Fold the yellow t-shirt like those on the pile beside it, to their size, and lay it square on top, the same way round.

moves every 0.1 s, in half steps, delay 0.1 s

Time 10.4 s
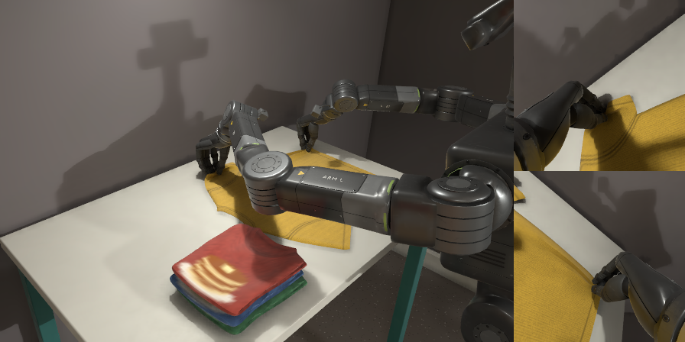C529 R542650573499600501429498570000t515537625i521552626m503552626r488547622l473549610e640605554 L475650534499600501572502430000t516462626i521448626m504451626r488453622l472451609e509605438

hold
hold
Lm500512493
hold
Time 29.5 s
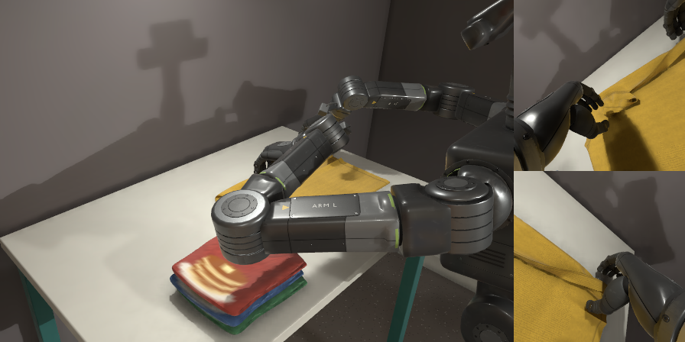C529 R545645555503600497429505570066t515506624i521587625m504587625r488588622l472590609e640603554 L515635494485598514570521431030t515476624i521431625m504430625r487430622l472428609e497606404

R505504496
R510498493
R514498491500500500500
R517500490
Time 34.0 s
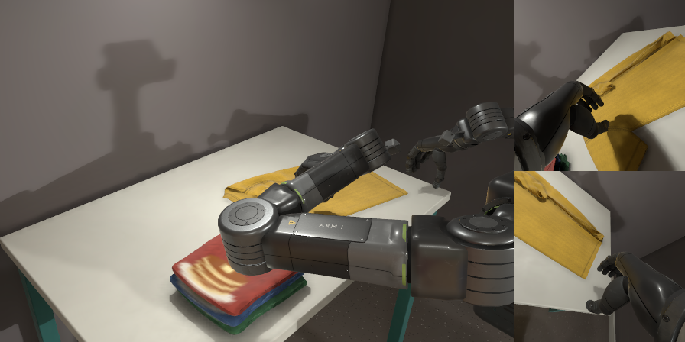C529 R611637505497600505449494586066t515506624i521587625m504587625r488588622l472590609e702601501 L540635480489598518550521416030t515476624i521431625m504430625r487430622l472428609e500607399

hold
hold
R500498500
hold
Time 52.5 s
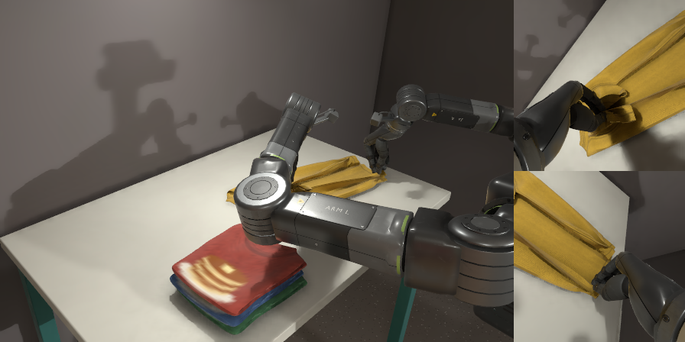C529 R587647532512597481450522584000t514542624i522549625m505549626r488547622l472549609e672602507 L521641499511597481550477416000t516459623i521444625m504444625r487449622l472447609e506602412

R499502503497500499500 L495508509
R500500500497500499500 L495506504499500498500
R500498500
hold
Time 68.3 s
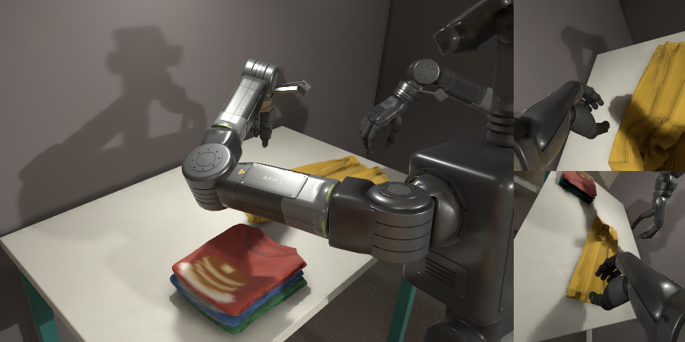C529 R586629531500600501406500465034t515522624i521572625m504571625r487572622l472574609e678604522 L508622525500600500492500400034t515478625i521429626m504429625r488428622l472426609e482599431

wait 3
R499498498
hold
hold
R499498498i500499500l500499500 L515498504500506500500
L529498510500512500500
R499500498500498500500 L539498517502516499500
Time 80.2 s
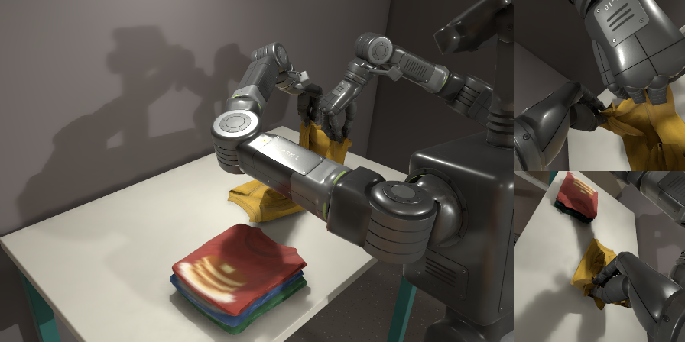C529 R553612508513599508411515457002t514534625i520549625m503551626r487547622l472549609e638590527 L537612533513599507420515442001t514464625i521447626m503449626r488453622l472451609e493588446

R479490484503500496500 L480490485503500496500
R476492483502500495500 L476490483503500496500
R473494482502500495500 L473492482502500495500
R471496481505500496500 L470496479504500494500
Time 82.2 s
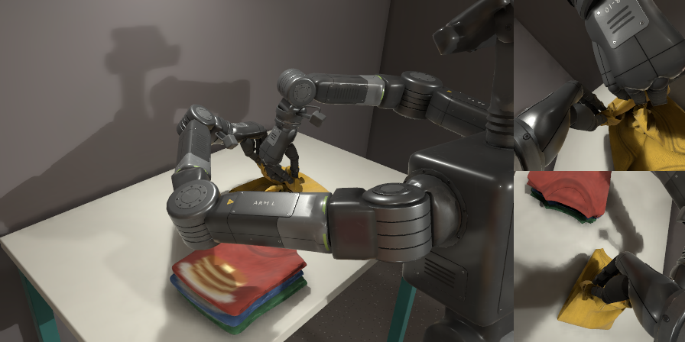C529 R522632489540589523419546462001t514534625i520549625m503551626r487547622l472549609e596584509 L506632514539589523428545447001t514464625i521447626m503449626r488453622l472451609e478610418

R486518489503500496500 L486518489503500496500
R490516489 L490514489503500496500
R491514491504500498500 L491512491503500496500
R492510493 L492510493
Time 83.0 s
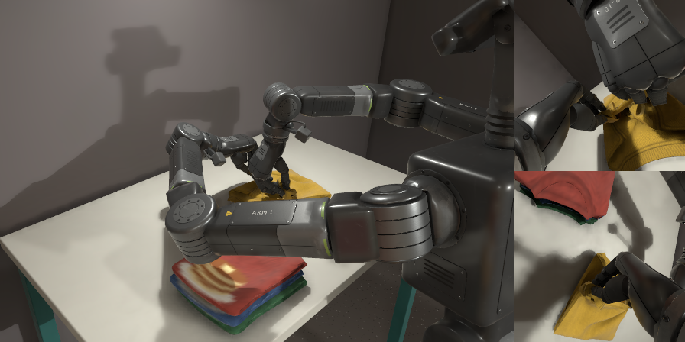C529 R517638486543587525422550463001t514534625i520549625m503551626r487547622l472549609e589587503 L502638511543587525430549448001t514464625i521447626m503449626r488453622l472451609e477615414

hold
R502498499
hold
hold
L504498500
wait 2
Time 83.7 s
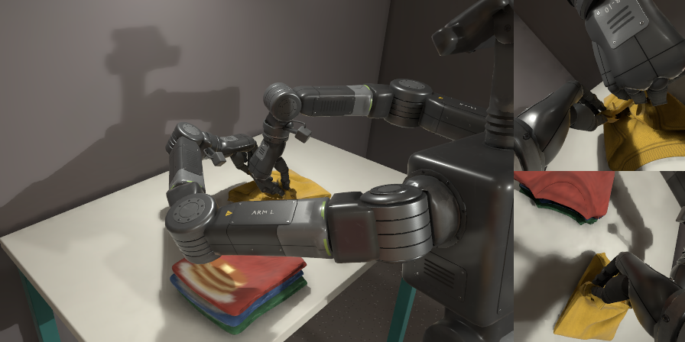C529 R517638486543587525421550463001t514534625i520549625m503551626r487547622l472549609e589587503 L502638511543587525430549448001t514464625i521447626m503449626r488453622l472451609e478615414

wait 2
R501500497502500499500 L502498499
R498502496 L502502499
R496506495503500496500 L499506498
R495508494503500496500 L498506496
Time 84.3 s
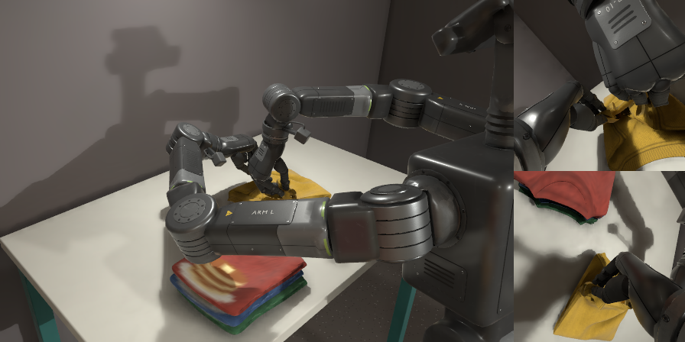C529 R517638486544586526422551464001t514534625i520549625m503551626r487547622l472549609e589587502 L502638511543587525430549448001t514464625i521447626m503449626r488453622l472451609e478615414

R492510493503500496500 L498508496
R492510493503500496500 L500508496502500499500
R492510493504500494500 L500510496
R492510493504500494500 L498510496
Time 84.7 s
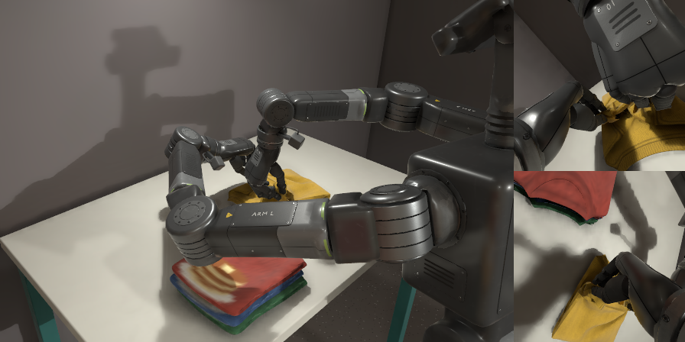C529 R515640485546584527423553464001t514534625i520549625m503551626r487547622l472549609e586588499 L501640511543587526430550448001t514464625i521447626m503449626r488453622l472451609e478616414

R492510493505500496500 L498510496
R495508494503500496500 L501508497
R496506495503500496500 L501506497
R497504495 L499504498
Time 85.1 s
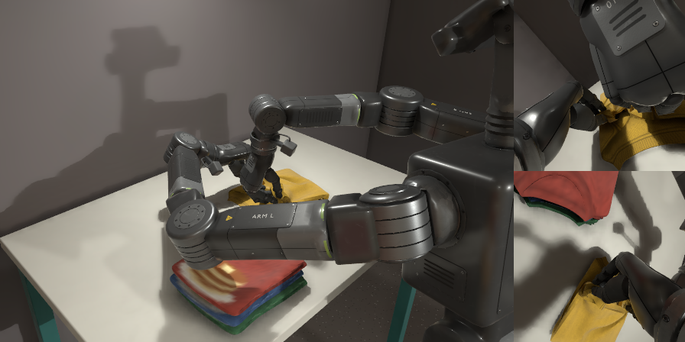C529 R513643484550582529426558466001t514534625i520549625m503551626r487547622l472549609e581589493 L500643510543586526430550449001t514464625i521447626m503449626r488453622l472451609e478617413

R499502498
R502500499
hold
hold
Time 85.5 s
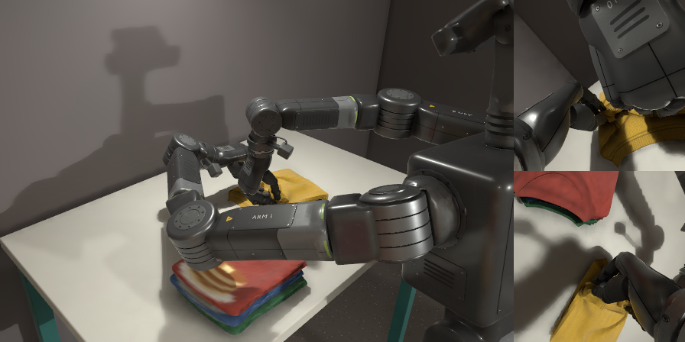C529 R512644483550581530426558466001t514534625i520549625m503551626r487547622l472549609e581589492 L500643510543586526430550448001t514464625i521447626m503449626r488453622l472451609e478618413

hold
hold
hold
R506498499
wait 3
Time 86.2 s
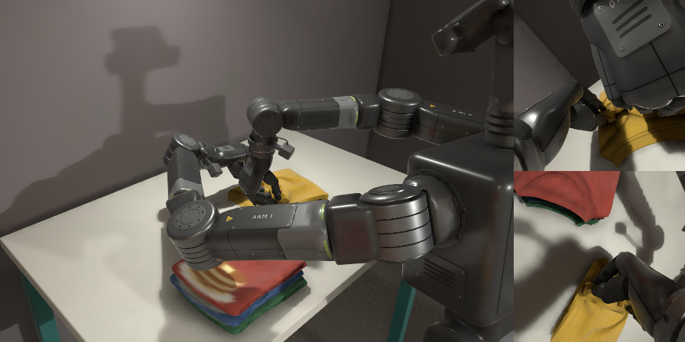C529 R512644483550581530426558466001t514534625i520549625m503551626r487547622l472549609e581589493 L500643510543586526430550448001t514464625i521447626m503449626r488453622l472451609e478618413

R502496499t503517494i500493497m501497498r500502500l499502500 Lt502485495i499510497m501503498r500498500l500498500
R502494499t502505497i501507501m500507499r500508500l498508501 L501496497t501496497i500499499m500494499r500492500l498491501
R501492497t501492499i501516501m500517500r500518500l498520501 L501494497t501510499i500486499m501489498r499482501l499479501
R501492497t501487500i500518501m500514500r500519500l500521500 L501492497t500515500i499482499m500484500r500480500l500478500
R501492497t500484501i500518499m500514500l501514499 L499494498t500517500i499481497m500485500r501487500l502485499
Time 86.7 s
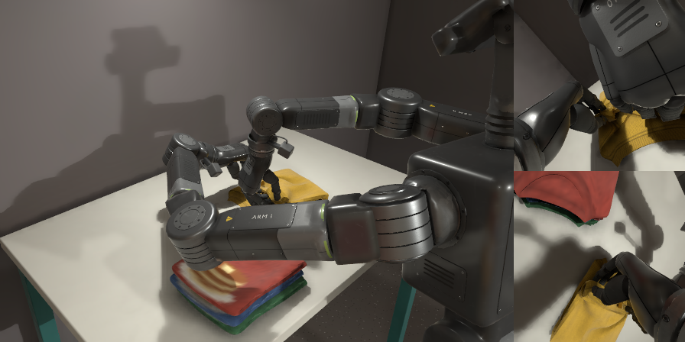C529 R512643483550581530426558466019t515529624i521563626m504564626r487562622l470565610e581589492 L500643510543586526430550448017t515470624i521438626m504439624r487438622l471433610e478617413

Rt500492500i500510499m500508500r500509500l501508499 L499494498t500509500i500490499m500489501r501491499l501492499
R502494499i500504499r500506500l501505500 L501494497t500503500i500497500m500495500r500494500l501497500
R502494499 L501494497t500499500
R501492497 L501494497
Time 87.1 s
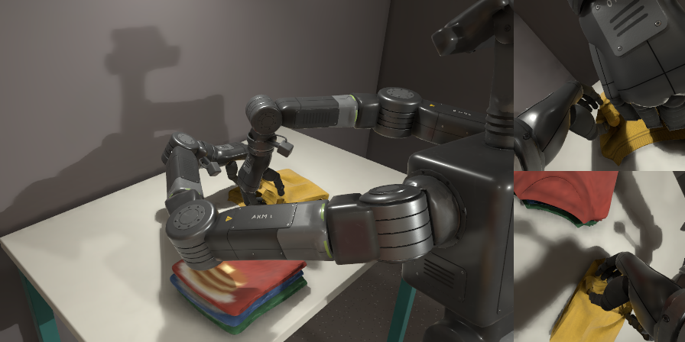C529 R512642483550581530426558466035t515522624i521572625m504572626r487572622l472574610e580588492 L499642509543586526430550448036t515479624i521428625m504428625r488428622l472426610e478617413

L499494498
R501494497 L499494498
R502492499 L499492498
R504486498498500501500 L501488497498500501500
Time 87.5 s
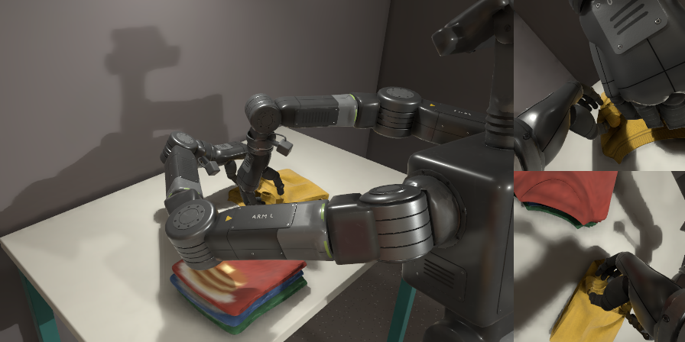C529 R511641483550581530426558466035t515521624i521572625m504572626r487572622l472575610e580588491 L498642509543586526430550448035t515478624i521428625m504428625r488428622l472426610e478617413

R504482500497500504500 L501484497497500504500
R505480502496500506500 L502480499498500505500e497480504
R505480502495500509500 L502480499498500505500
R507480501495500509500 L502480499496500506500
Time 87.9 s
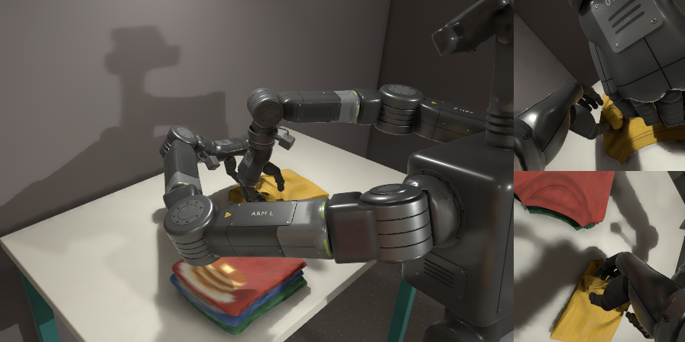C529 R511638483547584528424555465035t515521624i521572625m504572626r487572622l472575610e582586494 L498638509541588525429547448035t515478624i521428625m504428625r488428622l472426610e477613413

R507482501494500510500 L504482498496500506500
R505480502494500510500 L503480501496500506500
R508480503494500510500 L503480501495500507500
R510480502494500512500 L505480502495500509500
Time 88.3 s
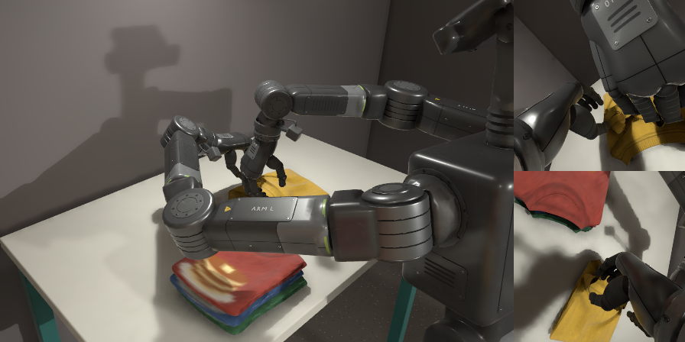C529 R512635483542587525421549463035t515521624i521572625m504572626r487572622l472575610e585586497 L498636509537590522427543446035t515478624i521428625m504428625r488428622l472426610e477611413

R511482504494500512500e523492524 L508480503495500509500
R515482508493500512500e527490529 L512478506495500509500
R520480510491500513500e537488535 L517480507494500510500
R527482514492500515500e546486540 L523480511494500512500
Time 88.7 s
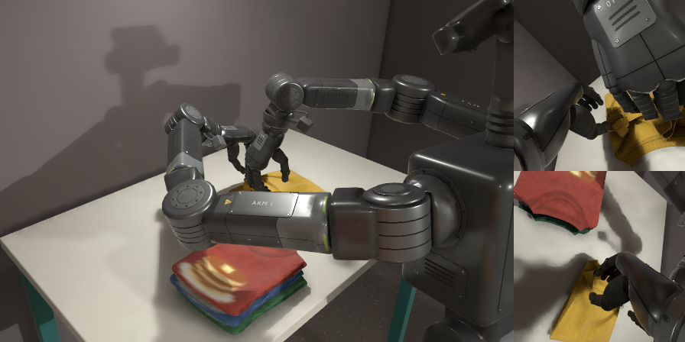C529 R514632484534592521417540461035t515521624i521572625m504572626r487572622l472575610e590584503 L499632510532593519425537445035t515478624i521428625m504428625r488428622l472426610e476608415

R533482517490502516500 L528480516493500512500
R536480518490500516500 L530478517493500512500
R533484517490500516500 L528480517493500512500
R521488512494500510500 L519486511495500509500
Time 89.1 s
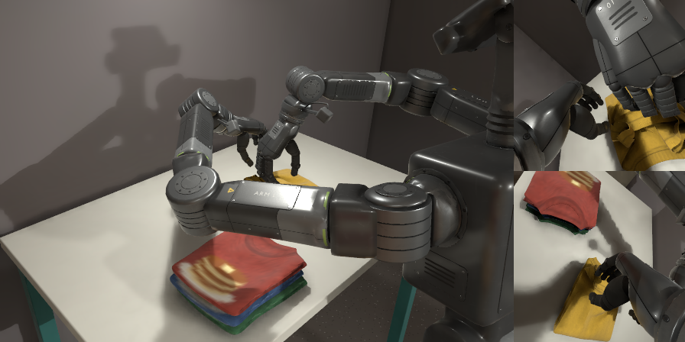C529 R520628488522597514413526458035t515521624i521572625m504572626r487572622l472575610e604584514 L504628513522597513422526443035t515478624i521428625m504428625r487427622l472426610e478603421

hold
R503498496
hold
hold
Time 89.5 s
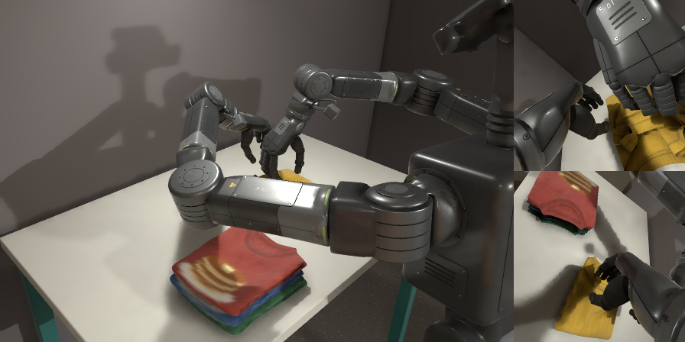C529 R521628488521597513413524458035t515521624i521572625m504572626r487572622l472575610e605584515 L505628514521597512422524443035t515478624i521428625m504428625r487427622l472426610e478602422

R512498507499500503500 L513498505499500503500
R521500512497500504500 L523498511498500505500
R528500517496500506500 L530500517496500506500
R531502518496500506500 L534502519495500507500
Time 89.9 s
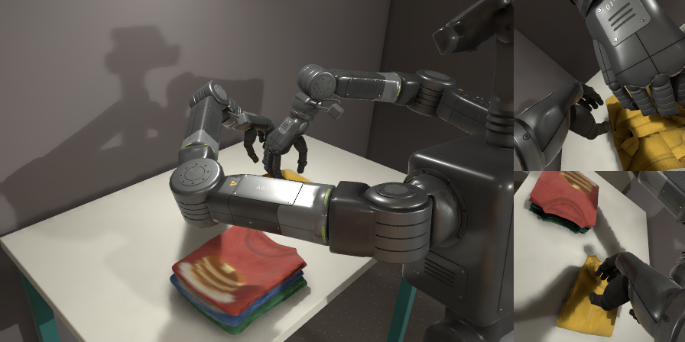C529 R523628490519597511412523458035t515521624i521572625m504572626r487572622l472575610e608585517 L507628515519598511421522443035t515478624i521428625m504428625r487427622l472426610e478602423

R535502521495500509500 L536504520495500509500e511486528
R536504520495500509500e549514523 L538504519495500509500
R539508521494500510500e553516523 L539506521495500509500
R537510522494500510500 L539508521494500510500
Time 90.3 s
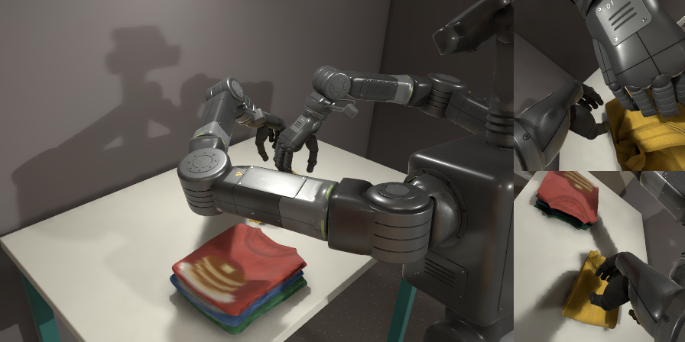C529 R530629494513599508411516457035t515521624i521572625m504572626r487572622l472575610e617588522 L514629519513599507420515442035t515478624i521428625m504428625r487427622l472426610e481599428

R537512522494500510500 L539512521494500512500
R537512522494500510500 L538512519494500512500
R534516519493500512500 L536516518494502512500
R531520518491500513500 L530518517494502512500
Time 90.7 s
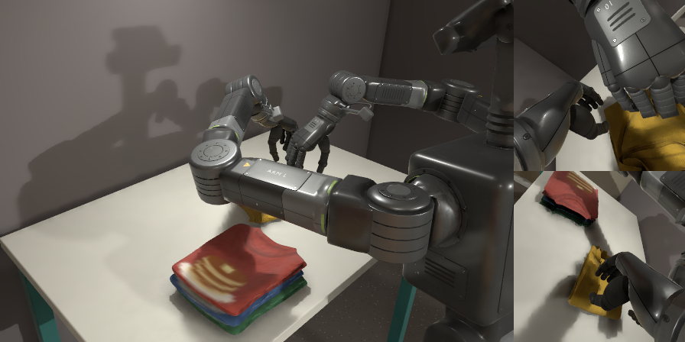C529 R537633499505600503410506457035t515521624i521572625m504572626r487572622l472575610e631594526 L522633524505600503419505442035t515478624i521428625m504428625r487427622l473426610e486597436

R530524517492498515500 L529524515493502512500
R528528516492496515500 L527526514493502512500
R524530513492496515500 L523530511494504512500
R518532509493496512500 L518530509495504509500
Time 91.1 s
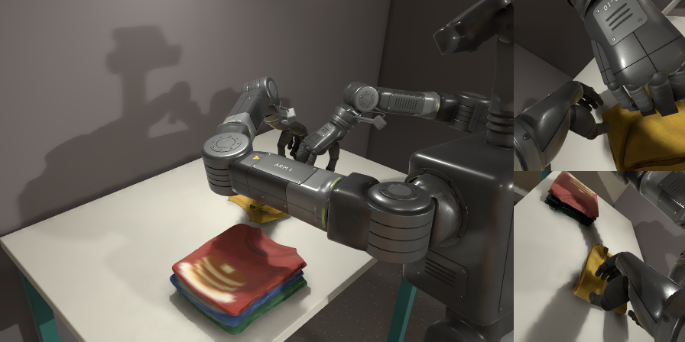C529 R542638502495600498411495455035t515521624i521572625m504572626r487572622l472575610e639600527 L527638527497600498418497443035t515478624i521428625m504428625r487427622l473426610e489597441

R509528505 L510528502
R503526501 L506524499
R501522497500500500500 L499522498
R501522497 L499522498
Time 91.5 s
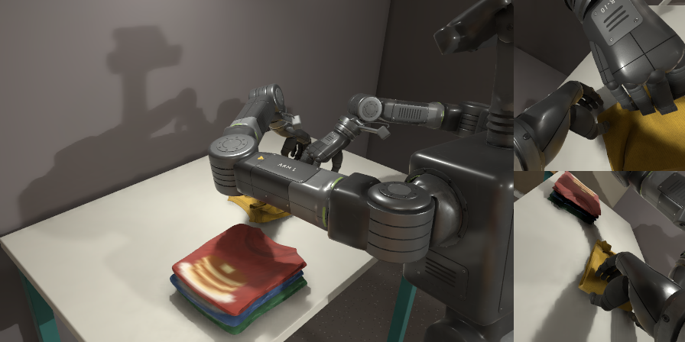C529 R543644503491599495412490454035t515521624i521572625m504572626r487572622l472575610e644607527 L528644528494600496417493444035t515478624i521428625m504428625r487427622l473426610e492600444

R501520497 L501520497e501504502
R501518497 L501516497
R501514497e500502500 L501512497
R500512500 L501512497
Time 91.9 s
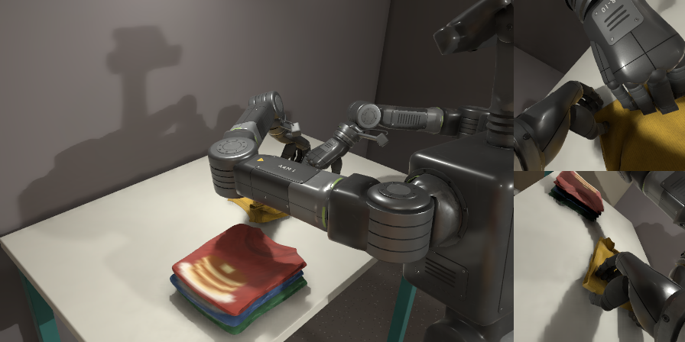C529 R543648503491599495412490454035t515521624i521572625m504572626r487572622l472575610e644609526 L528648528494600496417493444035t515478624i521428625m504428625r487427622l472426610e492600444

R500510500 L501510497
R502510499 L500510500
hold
Rm501500500
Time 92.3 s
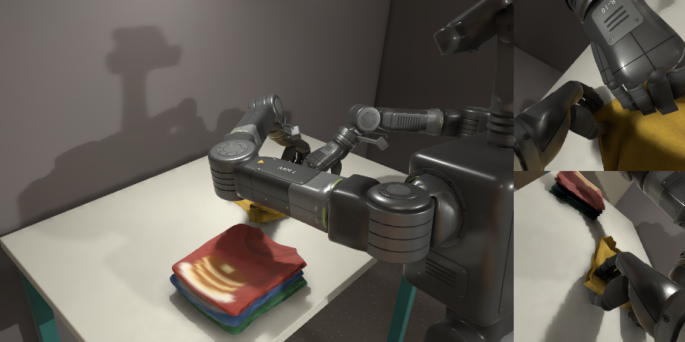C529 R543650503491599495412489454035t515521624i521572625m504572625r487572622l472575610e645610526 L528650528494600496417493444036t515479624i521428625m504428625r487427622l473426610e492601444

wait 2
Lt500499500
hold
L501504497500502500500
R501502497t500505500i500495500m500495500r500494500l500496500 L500504496t500495500i500505500m500505500r500506500l500504500
R498502496 L498504496
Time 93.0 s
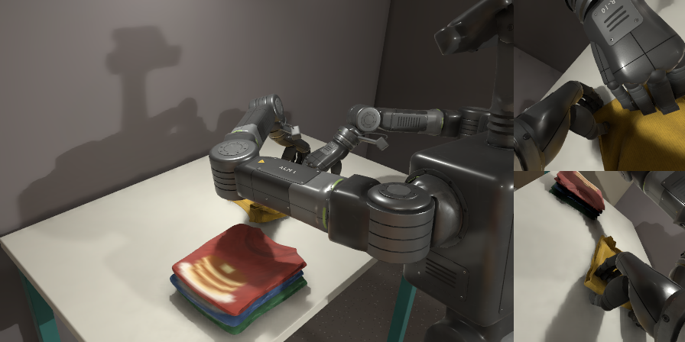C529 R543650503490599495412489454035t515521624i521572625m504571625r487572622l472575610e645610526 L528650528494600496417493445035t515479624i521428625m504428625r487428622l473426610e492601444

Ri500495500r500494500l500496500 L496504495i500505500r500506500
R498504496t500504500i500495500m500495500r500494499l500495500 Lt500495500i500505500m500505500r500506500l500505500
Ri500495500m500495500r500494500l500494500 L498504496i500505500m500505500r500506500l500505500
R498504496t500504500i500494500r500494500l501494500 L498504496t500496500i500506500m500505500r500506500l500505500
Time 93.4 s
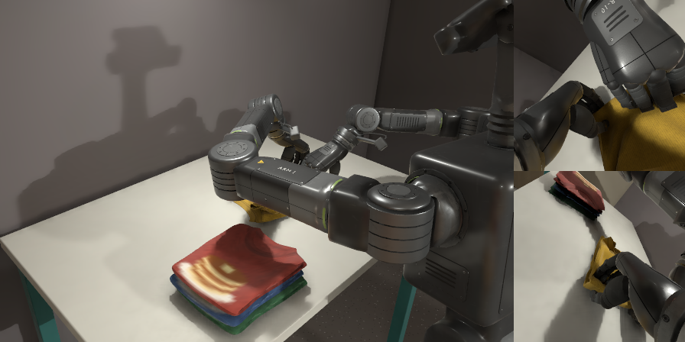C529 R542650502490599495412489454023t515527624i521566626m504565625r487563622l472568610e644610526 L528650528494600496417493445024t515475625i521435626m504435625r487437622l472432610e492601444

Rt500504500i500494500m500495500r500495500l501494500 L496504495t500495500i500506500m500505500r500506499l500506500
R499504498t500504500i500494500m500495500r500494500l500494500 Lt500494500i500506500m500505500r500506499l500506500
R499504498t500504500i500493499m500495500r500494500l500494500 L498504496t500494500i500506500m500505500r500506500l500506500
R500504496t500505500i500492499m500495500r500494500l500494500 L498506496t500494500i500506500m500505500r500505500l500506499
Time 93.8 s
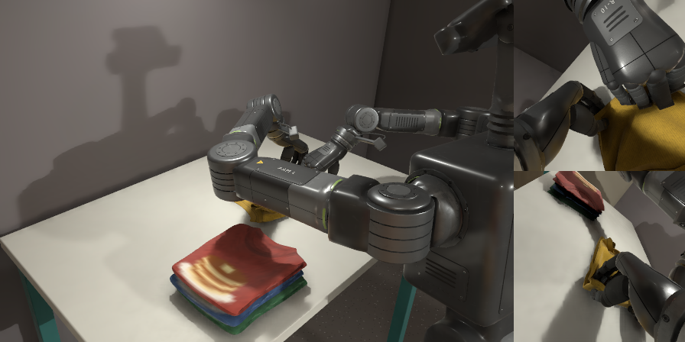C529 R542650502490599495412489454017t515530625i521562626m504561625r487558622l472561610e643610526 L527649527494600496417493445016t515472625i521441626m504440625r487443621l472438610e491601443

R501504497t500506500i500493499m500495500r500494499l500494500 L496506495t500493500i500507500m500505500r500505500l500506499
R501504497t501507500i500493500m500495500r500494499l500494499 Lt500497499i500508499m500506500r500506500l500506500
R498504496t501508499i500496499m500494499r500494500l500494499 L498506496i500509498m500506499r500505500l500505500
Rt501504499i500498499m500494500r500495500l500494500 L497506495m500507499r500505500l501505500
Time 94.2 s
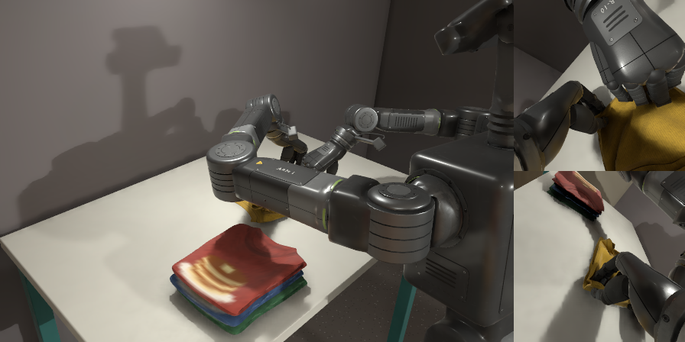C529 R541649502490599495412489454011t514531626i521557627m504557626r487551622l472554609e643610526 L527649527494600496417493445009t516470625i521446627m504445626r487449622l472446609e491601443

R500506496m500494500 L496506495m500507499l501505500
Rt502506498i500497499m500499499r501499499l501499500 Li499503499m500507499
Rt502514496i499493498m500498498l501501500 Lt500491498i499505498m500502498
Rt503522494i499490497m500496497 Lt500483496i499509496m501504497
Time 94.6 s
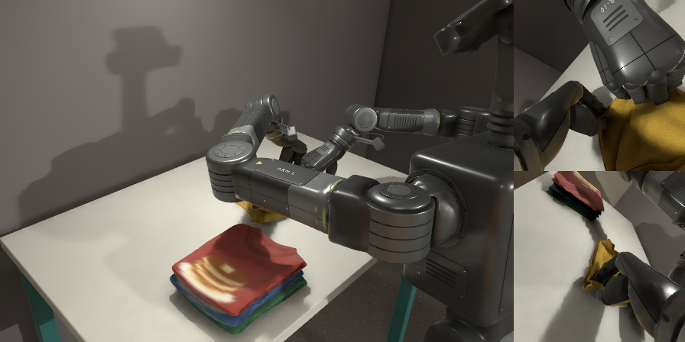C529 R541649502490599495412489454009t513531625i521556626m504555626r487549622l473549609e642610526 L526649527494600497417493445007t516471625i521449626m503450627r487453622l473451609e491602443

Rt504526491i499488495m500494497 Lt501476493i499513495m501505496
Lt502476492i499512495m501506497
Lt502477492
Lt501477492m500506497
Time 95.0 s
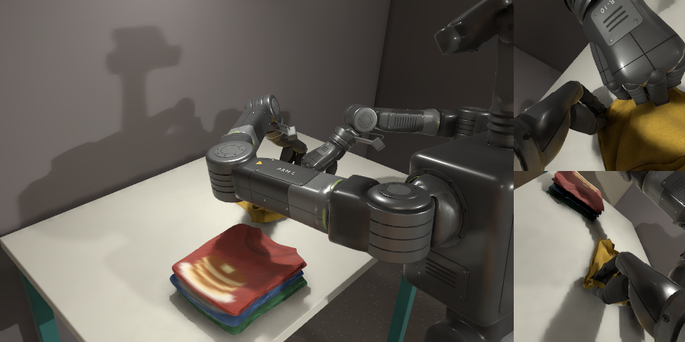C529 R541650502490599495412489454005t513535625i521555625m504555625r487551622l473551610e642610526 L526649527494600497417493445001t517468624i525452625m504450625r487453622l473451609e491602442

hold
Lm500507497
hold
Lt501477492
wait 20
R501498497 L498500496
R501492497 L498492496
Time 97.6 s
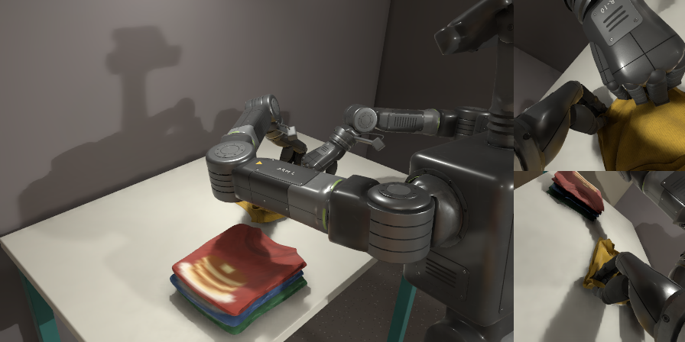C529 R541649502490599495412489454005t513535624i521555625m504555625r487551622l473551610e642610526 L526649527494600497417493445001t517468625i525452625m503451625r487453622l473451609e491602442

R500486496501500497500 L498486496
R499478494 L498478496
R497472495501500497500 L497472495
R497468495503500496500 L497468495502500499500
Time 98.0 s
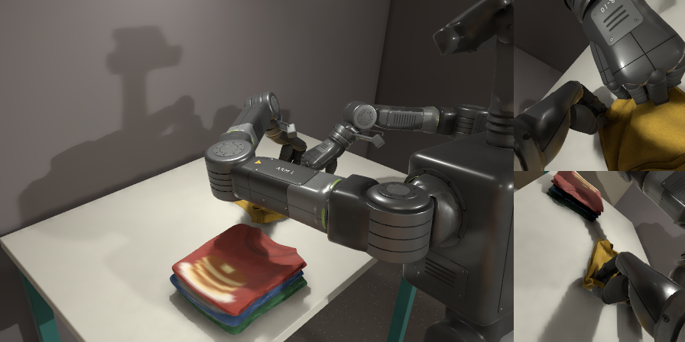C529 R541647501492600496412491454004t513535624i521555625m504555625r487551622l473551610e641608526 L526647526494600496417493445000t517467625i525452625m503451625r487453622l473451609e490601442

R496466495503500496500 L496466495
R495462494503500496500 L494464496501500497500
R493462495502500495500 L493462495t501477492
R492460493 L492460493501500497500
